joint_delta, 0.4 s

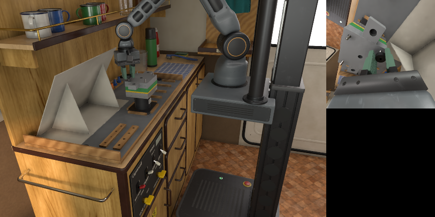R joints -25 25 107 0 48 -111, 461 183 987, 1 0 -100, 69 72 1, 24. Torso joints 537. Base. Camera -80 1121 1341, 34 -83 -44, -93 -37 -2

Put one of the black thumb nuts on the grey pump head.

R500505501500494500494 B500500500
